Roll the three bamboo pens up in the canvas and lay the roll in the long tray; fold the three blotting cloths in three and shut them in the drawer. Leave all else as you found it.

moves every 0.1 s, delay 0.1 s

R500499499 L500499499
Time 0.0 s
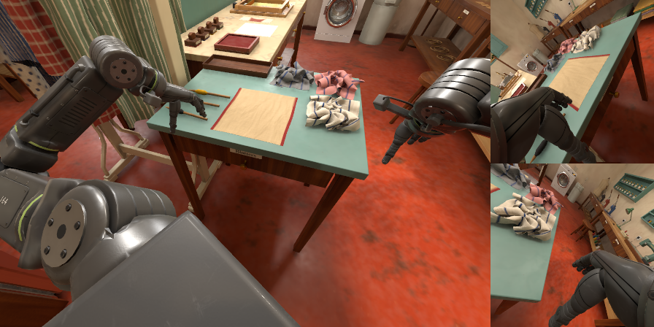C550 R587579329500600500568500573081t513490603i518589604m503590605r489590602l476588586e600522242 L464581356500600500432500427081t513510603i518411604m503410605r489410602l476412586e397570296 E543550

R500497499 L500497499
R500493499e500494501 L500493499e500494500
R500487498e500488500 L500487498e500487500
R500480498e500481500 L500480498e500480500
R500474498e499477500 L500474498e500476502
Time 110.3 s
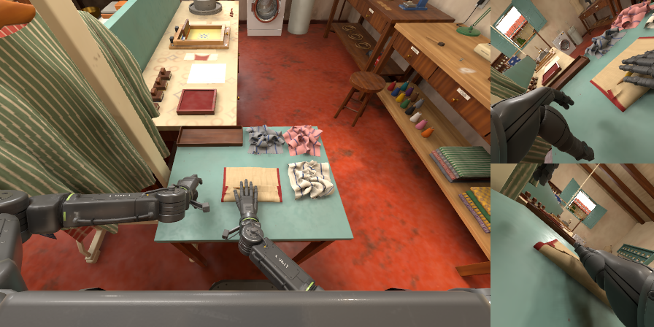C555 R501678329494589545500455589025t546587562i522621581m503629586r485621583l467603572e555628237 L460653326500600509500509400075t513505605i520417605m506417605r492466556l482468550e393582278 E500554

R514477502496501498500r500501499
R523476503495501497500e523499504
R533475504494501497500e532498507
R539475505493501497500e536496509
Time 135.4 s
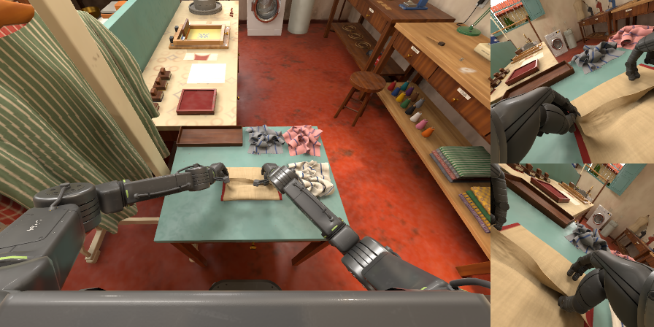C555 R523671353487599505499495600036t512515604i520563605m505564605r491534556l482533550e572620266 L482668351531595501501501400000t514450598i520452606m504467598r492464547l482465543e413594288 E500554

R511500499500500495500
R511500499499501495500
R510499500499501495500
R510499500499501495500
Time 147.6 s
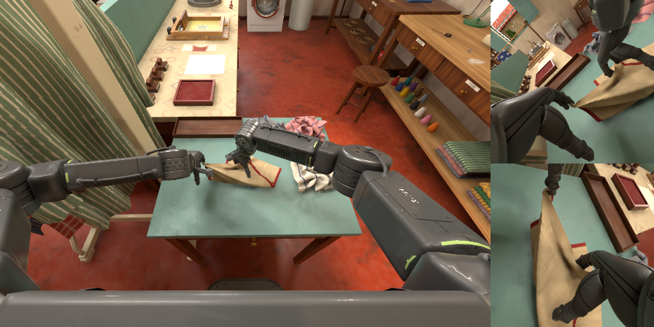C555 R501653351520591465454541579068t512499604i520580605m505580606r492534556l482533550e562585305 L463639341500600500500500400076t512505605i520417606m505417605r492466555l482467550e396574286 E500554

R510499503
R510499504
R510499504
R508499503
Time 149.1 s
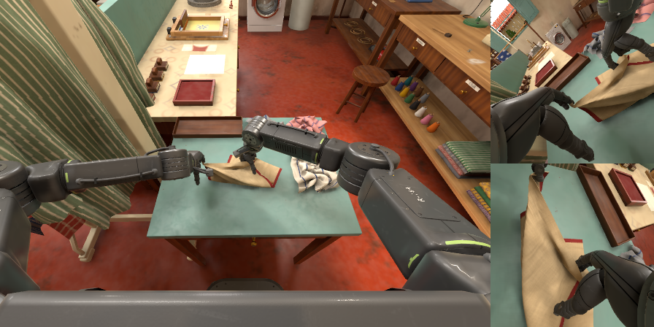C555 R506652354521591464454541579057t513506605i520575606m505576606r492534555l482533549e565583306 L463639341500600500500500400076t512505605i520417606m505417605r492466555l482467550e396574286 E500554

R499501502t500502500i500496500m500495500
R499501502i500495500m500495500
R499501502i500495500m500495500
R499501502501500500500t500504500i500495500m500495500
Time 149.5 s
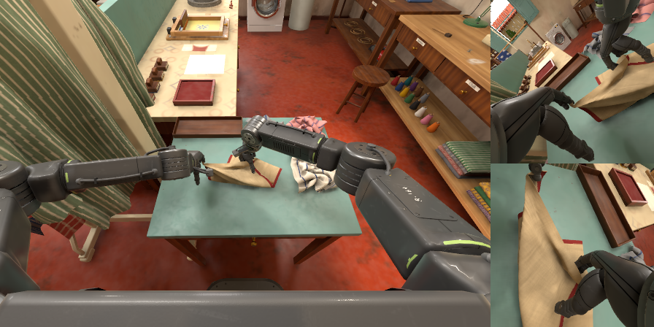C555 R505653355521591464454541579052t513507605i520571605m505571606r492534556l482533550e563584306 L463639341500600500500500400076t512505605i520417606m505417605r492466555l482467550e396574286 E500554

R499501502t500503500i500495500m500495500
R499501502t500505500i500495500m500494500
R499501502t500505500i500498500m500497500
R499500502t500504499i500497499m500497499r500500499
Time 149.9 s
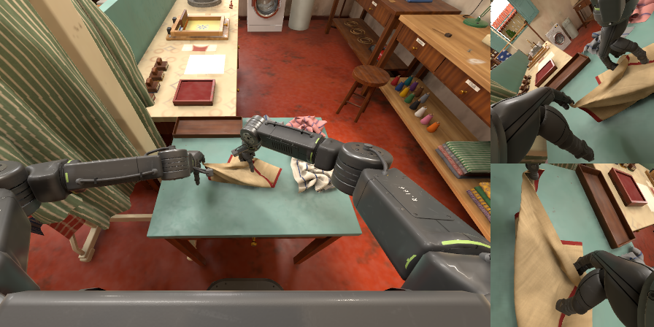C555 R505654356521591465454541579041t513511605i520564605m505564606r492534556l482533550e562584306 L463639341500600500500500400076t512505605i520417606m505417605r492466555l482467550e396574286 E500554

R499500502t500501500i500498500m500497500r500500499
R499500502t500505500i500495500m500495500r500501500
R499501502m500495500r500500501
R499501502t500507500i500495500m500495500
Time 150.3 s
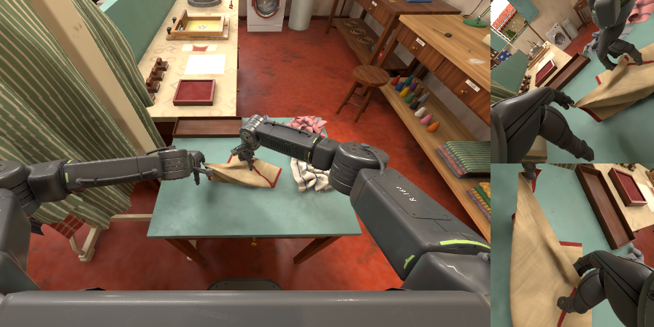C555 R504654357521591465455541579033t513515605i520560605m505560605r492534555l482533550e560584306 L463639341500600500500500400076t512505605i520417606m505417605r492466555l482467550e396574286 E500554

R499501502t500506500i500495500m500495500
R499501502t500506500i500495500m500495500
R499501502t500505500i500495500m500495500
R499501501t500505500i500495500m500495500
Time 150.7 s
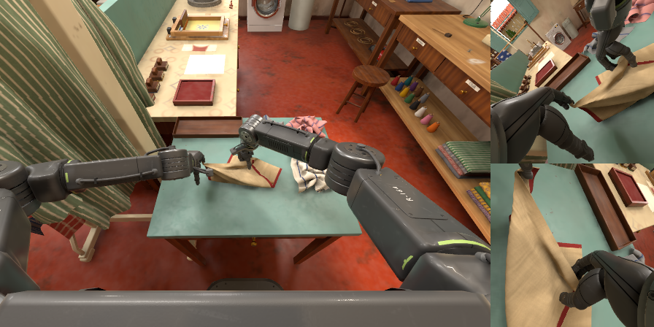C555 R504655358521591465454541579019t513522605i520554605m505554605r492534556l482533550e558584306 L463639341500600500500500400076t512505605i520417606m505417605r492466555l482467550e396574286 E500554

R499500501t500506500i500495500m500495500
R499500501t500506500i500495500m500494500
Rt500506500i500495500m500494500
Rt500506500i500495500m500494500
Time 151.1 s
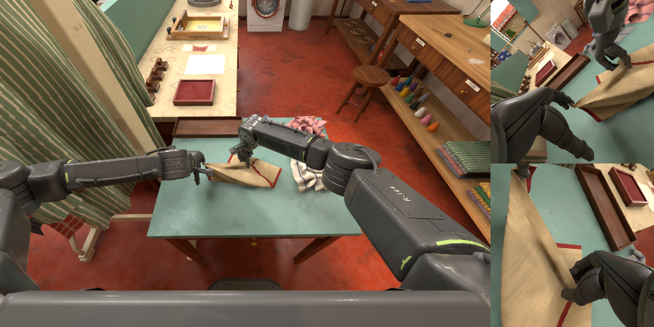C555 R503655359521591465454541579009t513527605i520549605m505549606r492534556l482533550e557584306 L463639341500600500500500400076t512505605i520417606m505417605r492466555l482467550e396574286 E500554

Rt500506500i500494500m500494500
Rt500506499i500494499m500494499
Rt500507499i500494498m500495499
Ri499498499m500497498
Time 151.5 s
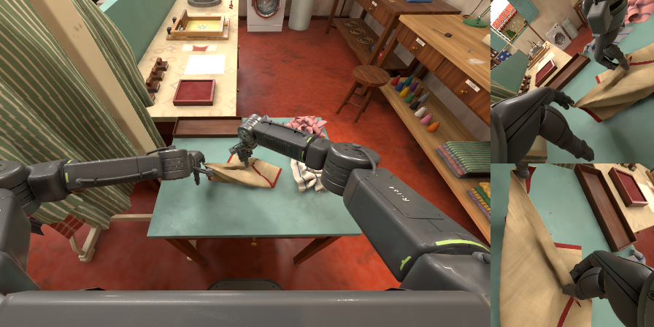C555 R503655359521591465454541579000t513533606i520543606m505542606r492534556l482533550e556584306 L463639341500600500500500400076t512505605i520417606m505417605r492466555l482467550e396574286 E500554

Rt500511497i498496499m499495497r500500498l500500499
Rt501516494i497494498m499492495l500500498
Rr500500497l501500498
Rt501516494i498493497l501500498
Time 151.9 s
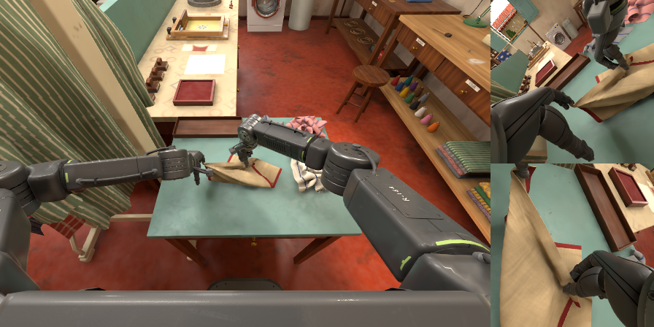C555 R503655359521591465454541579000t513534606i520542606m506542607r492534555l482533549e556584306 L463639341500600500500500400076t512505605i520417606m505417605r492466555l482467550e396574286 E500554

Rr500500498l501500498
Rr500500498
Rr500500498l500500498
Rr500500498l500500498
Rr500500498
Rr500500498l500500498
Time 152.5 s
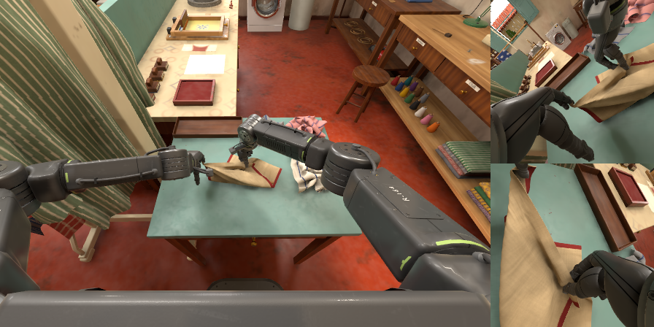C555 R503655359521591465454541579000t513534605i521541605m507542606r492533551l482533546e556584306 L463639341500600500500500400076t512505605i520417606m505417605r492466555l482467550e396574286 E500554

Rr500501498l500501498
hold
Rr500501499
Rl500501499
Rr500501499
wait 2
R503496497501501501500r499501499 L500499498
R505493496501502502500 L500499496
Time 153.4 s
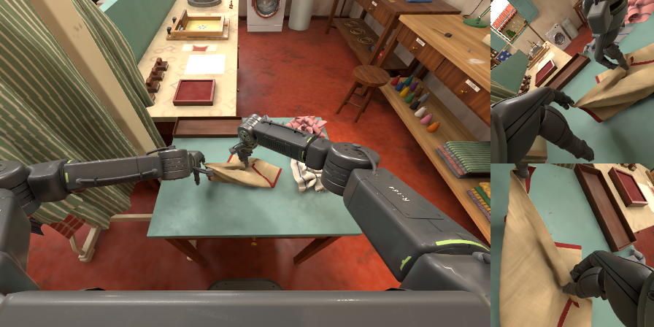C555 R503655359521591465454541579000t513534605i521541605m507542606r492535547l482535543e556584306 L463639341500600500500500400076t512505605i520417606m505417605r492466555l482467550e396574286 E500554

R507489494502504503500 L501499494
R508487492503505504500 L501499492
R509486491504505504500 L501499491
R510486490504505504500 L501499491
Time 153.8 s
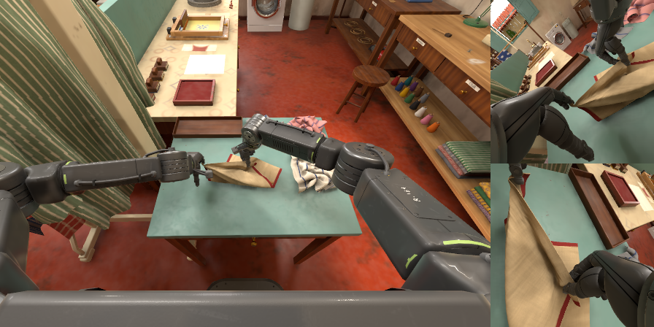C555 R505652358516593467457537582000t513534605i521541605m507542606r491536547l482535542e562584306 L463639339500600500500500400076t512505605i520417606m505417605r492466555l482467550e396574286 E500554

R509486489503505504500 L501499492
R509487489503506504500 L501499492
R509488489503506504500 L501499491
R509489488503505504500 L500499491
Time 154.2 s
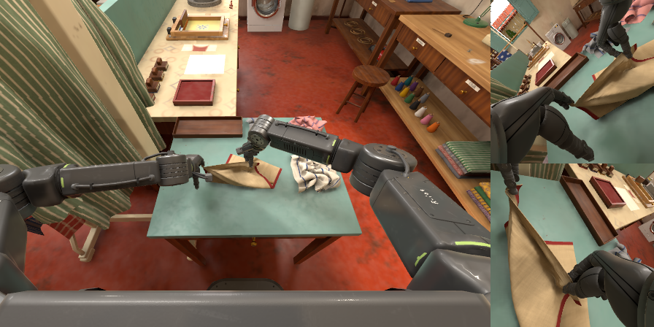C555 R507647355510595470461531587000t513534605i521542605m507542606r491536547l482535542e572583304 L463639336500600500500500400076t512505605i521417605m505417605r492466555l482467550e395575285 E500554

R509490488503504504500e520497495 L500499491i499501500
R508491487503504504500e519497495 L500500491
R508492487503504504500 L501500491
R508492486503503503500 L500500491
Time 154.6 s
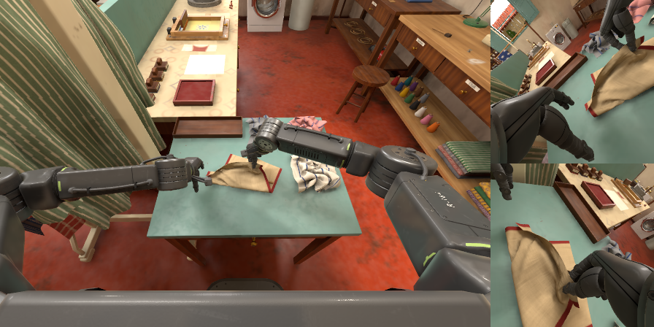C555 R510644352505596473464526589000t514534605i521542605m507542606r491536547l482535542e580583302 L463639334500600500500500400075t512505605i520417606m505417605r492466555l482467550e394575284 E500554

R508491485502502503500 L500499491500500499500
R508491485502502503500 L500499491
R508492484502503504500 L501499492
R508492484503503504500 L501499492
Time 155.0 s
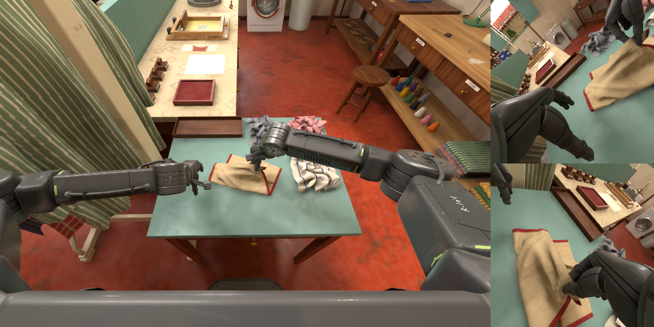C555 R512641346499597477466522592000t514534605i521541605m507542606r491536547l482535542e586582300 L463639331501600500500500400075t512505605i520417605m505417605r492466555l482467550e393575282 E500554

R508492484503503504500 L501500491
R508492484503503503500 L500500491
R507493483503503503500 L500500491
R506494482503502503500 L500499491
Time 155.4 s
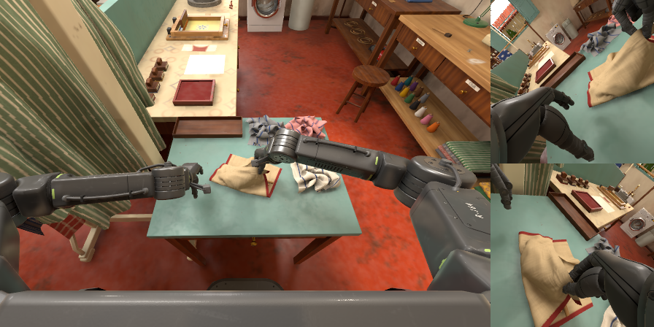C555 R515639341494598481469517594000t514534605i521541605m507542606r491536547l482535542e592583296 L463639328501600500500500400075t512505605i520417605m505417605r492466555l482467550e392576281 E500554

R506495482503502503500 L500499491
R506495482503502504500 L500500490
R506495483503503504500 L501500490
R505496483503503504500 L501500490
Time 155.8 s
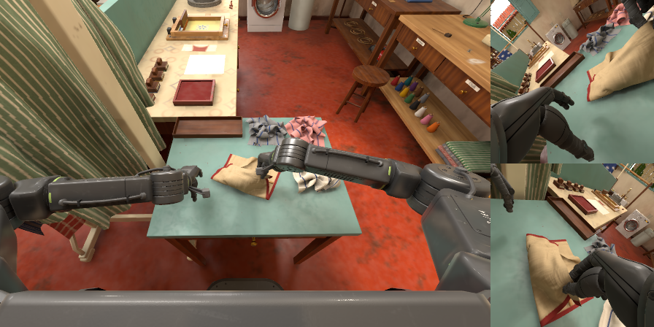C555 R517637336490598485471512595000t514534605i521541605m507542606r491536547l482535542e598584292 L463639325501600500500500400075t512505605i520417605m505417605r492466555l482467550e392576280 E500554

R504498483503503503500 L501499491
R503498483503503503500m497491496 L500499491
R503499483503502502500e508501491 L500500490501500500500e499499499
R503500484504502502500e508500492 L500500489
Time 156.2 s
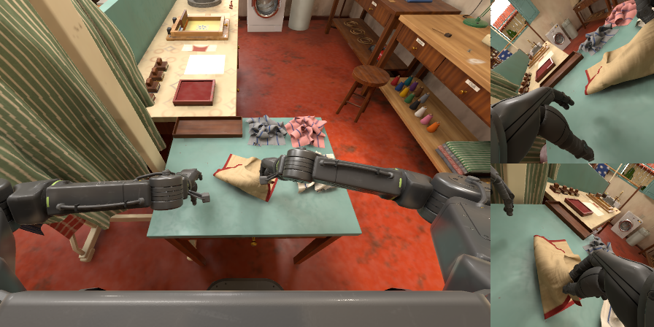C555 R518636330485598489474507596000t513534605i520541605m506542606r491536547l482535542e602585288 L463639323501600500500500400075t512505605i520417605m505417605r492466555l482467550e391576279 E500554

R502501483504502501500e506503492 L500501489502500500500
R502503483504502501500 L501501489
R501503483504502501500 L501503489502500500500
R501504483504502501500 L501503489502500500500
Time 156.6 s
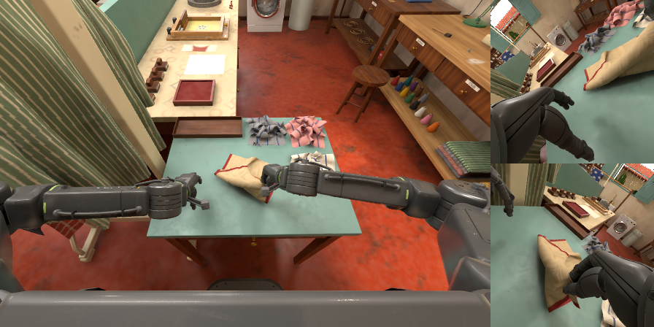C555 R518637326484598493476503597000t513534605i520541605m505541606r491536547l482535542e604586284 L463639319501600502500502400075t512505605i520417605m505417605r492466555l482467550e391577278 E500554

R502505483504502501500 L501504489502500500500
R502506483505502501500 L501504488502500500500
R501506483505502501500 L501505488502500500500
R501507483505501501500 L502505488502500500500
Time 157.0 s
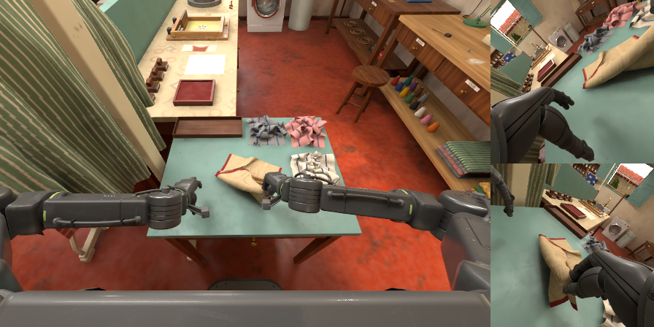C555 R519639320482598500479497598000t513534605i520541605m505541606r491536547l482535542e606589281 L463641316501600504500504400075t512505605i520417605m505417605r492466555l482467550e390578277 E500554

R501508483504502501500 L502506488502500500500
R501509483504502501500 L502506488502500500500
R501510483505502501500 L501506488502500500500
R500510483505502501500 L501506487502500500500
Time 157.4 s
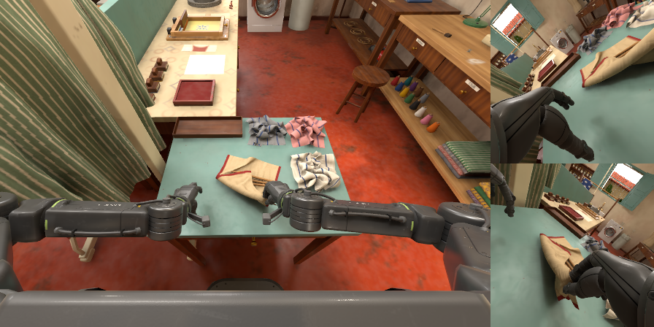C555 R519642314481598505481491598000t513534605i520541605m505541606r491536547l482535542e607592276 L464643312501600507500507400075t512505605i520417605m505417605r492466555l482467550e390581276 E500554

R500509485504501501500 L501506489
R500507488503501501500 L501505491
L501503495501500500500
R500502496
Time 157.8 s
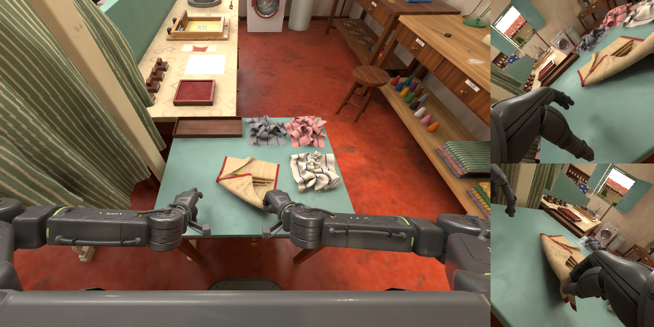C555 R519644311480598510482487598000t513534605i520541605m505541606r491536547l482535542e607595272 L464645309501600508500508400075t512505605i520417605m505417605r492466555l482467550e391583274 E500554

hold
R500500499
L500499499
hold
Lt500501500
L501497503499500500500t500495500i500506500m500506500
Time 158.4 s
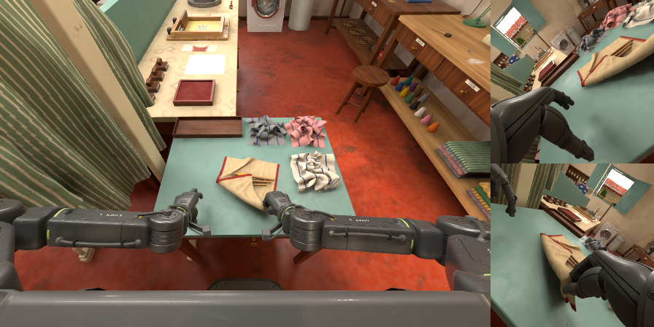C555 R519645310480597510483486598000t513534605i520541605m505541606r491536547l482535542e607596271 L464645308501600509500509400075t512505605i520417605m505417605r492466555l482467550e391583274 E500554

L503494510497500501500t500489500i500511500m500511500e504494511
L507491519495500501500i500511500m500512500e507491518
L510488528493501501500t500492499i500504500m500505500
L512488532492502500500t500499500i500502500m500503500
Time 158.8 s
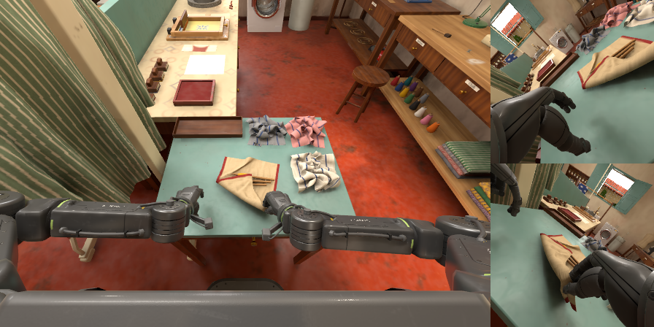C555 R519645310480597510483486598000t513534605i520541605m505541606r491536547l482535542e607596272 L465643313500600505500505400055t513495605i520428606m505428605r492466555l482467550e392582277 E500554

L512489533492502500500t500501500i500499500
L512492533492502500500t500494500i500505500m500505499
L512494532492501500500t500499500i500501500m500501500
L513496532491501500500t500494500i500503500m500504500
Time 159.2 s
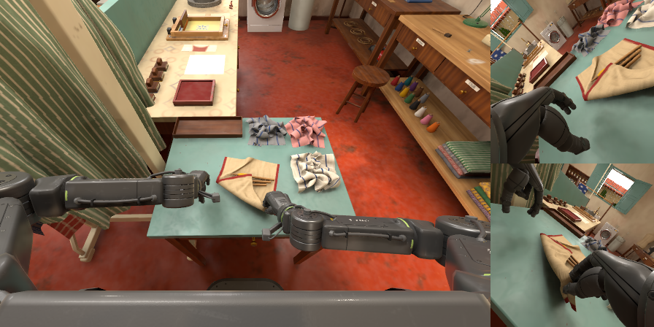C555 R519645310480597510483486598000t513534605i520541605m505541606r491536547l482535542e607596271 L469640322500600496498496400052t513493605i520429606m505430605r492466555l482467550e396579284 E500554

L514497531491502501500t500501500i500499500m500498501e520492523
L514499531490502501500m500498500e521492523
L514501531489502501500e524493523
L515507532487502501500
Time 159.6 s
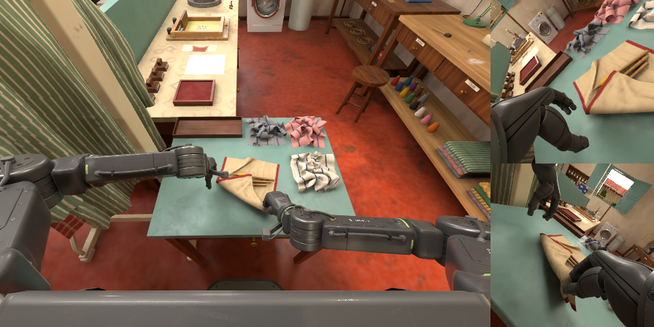C555 R519645310480597510483486598000t513534605i520541605m505541606r491536547l482535542e607596271 L473640333499599485496485401048t513491605i520430606m505430606r492466555l482467550e403576292 E500554

L516513533485502501500
L514518528484502501500
L511520519486502500500
L506520509491502500500
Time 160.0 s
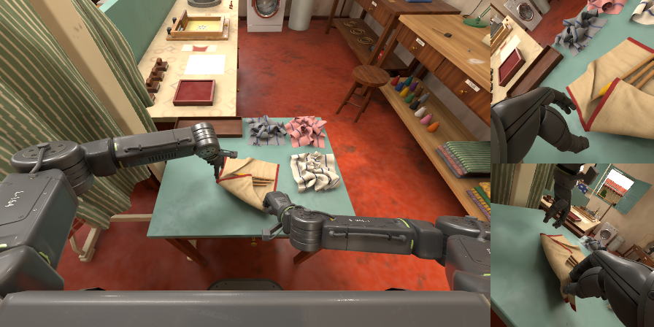C555 R519645310480597510483486598000t513534605i520541605m505541606r491536547l482535542e607596271 L479644345497594465494465407050t513491605i520430606m505429605r492466555l482467550e414576300 E500554

L503520501496501500500
L501518497
L500516495
L500511494
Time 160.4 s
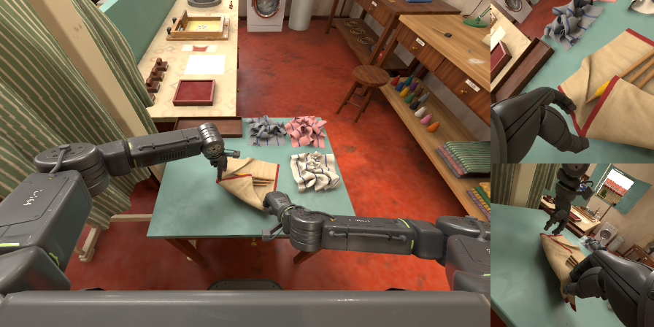C555 R519645309480597510483486598000t513534605i520541605m505541606r491536547l482535542e607596271 L480651346496591459493459409050t513491605i520430606m505429605r492466555l482467550e419579301 E500554

L500506492
L500502490
L500500487
L501499485
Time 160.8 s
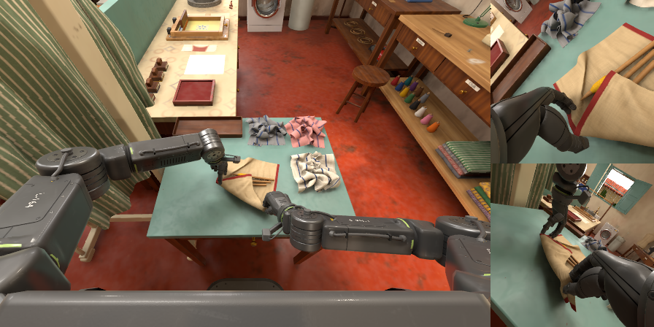C555 R519645309480597510483486598000t513534605i520541605m505541606r491536547l482535542e607596271 L480653343496591460493459409050t513491605i520430606m505429605r492466555l482467550e419581300 E500554

L501499484e495499498
L500499485e495499498
L500499486e495498498
L500499488
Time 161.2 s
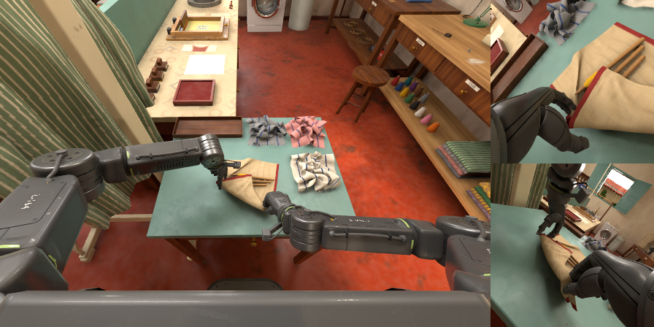C555 R519645310480597510483486598000t513534605i520541605m505541606r491536547l482535542e607596271 L481653338496592460493460409050t513491605i520430606m505429605r492466555l482467550e417581299 E500554

L501499491
L501498495
L501496497
L502493499
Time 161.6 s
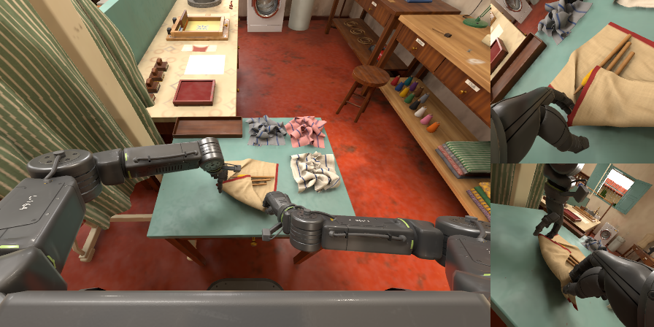C555 R519645310480597510483486598000t513534605i520541605m505541606r491536547l482535542e607596271 L481653336496591460493459409050t513491605i520430606m505429605r492466555l482467550e416581299 E500554

L503490499
L503490499
L503491499e502492505
L502493499e502492505
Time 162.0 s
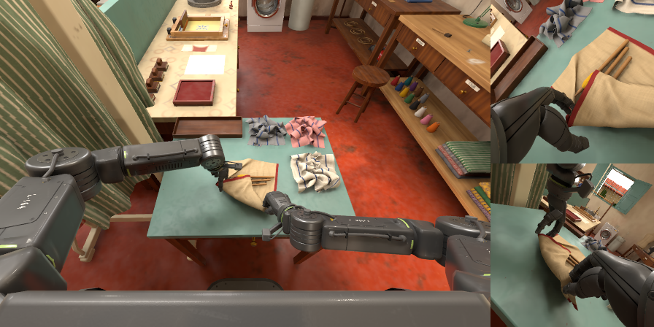C555 R519645310480597510483486598000t513534605i520541605m505541606r491536547l482535542e607596271 L482650336496591460493460409050t513491605i520430606m505429605r492466555l482467550e416580299 E500554

hold
hold
hold
L500500497
L501500495
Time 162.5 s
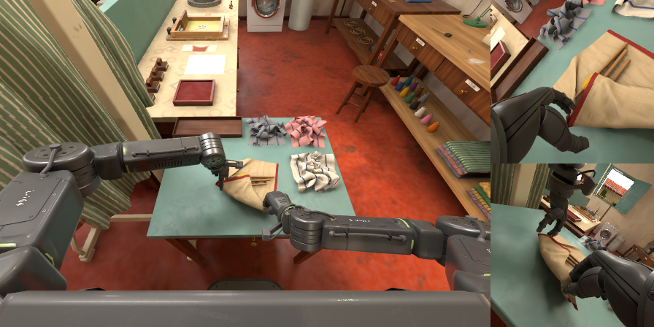C555 R519645310480597510483486598000t513534605i520541605m505541606r491536547l482535542e607596271 L482649336496591460493459409050t513491605i520430606m505429605r492466555l482467550e416578300 E500554

L503501492
L505500491
L506500492
L506500494e504496504
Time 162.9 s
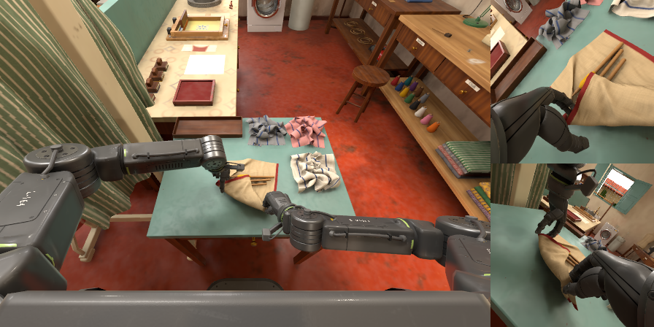C555 R519645310480597510483486598000t513534605i520541605m505541606r491536547l482535542e607596271 L484649333496591460493460409050t513491605i520430606m505429605r492466555l482467550e416578300 E500554

L507500497e506493506
L508499499e508492507
L509499500e508495506
Re500498503 L509499500
